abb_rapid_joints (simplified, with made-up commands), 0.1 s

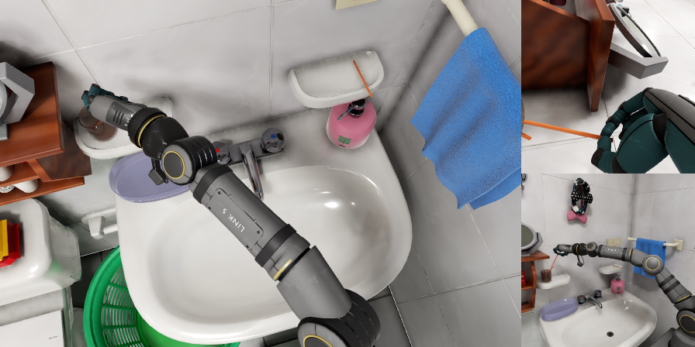R joints 2 45 42 51 -165 -7 97, 720 267 379, 85 12 -52, 24 79 57, 0, tips 14 32 90, 16 44 92, 5 37 56. Torso joints 498. Camera 285 112 966, 36 -9 -93, -27 -96 -1
MoveAbsJ [2.1,45.2,41.9,51.5,-165.0,-7.5,96.7], v10, fine, tool0;
g_MoveTo 0.0;
Set_thumb [14.4,31.6,90.3];
Set_index [16.4,43.7,91.9];
Set_middle [5.2,37.3,56.4];
Set_torso [498.4];

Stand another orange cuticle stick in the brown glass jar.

MoveAbsJ [0.5,49.2,42.7,49.9,-165.3,-5.2,94.4], v200, fine, tool0;
g_MoveTo 0.2;
Set_thumb [16.4,34.6,89.3];
Set_index [16.3,41.0,90.7];
Set_middle [5.2,37.3,55.4];
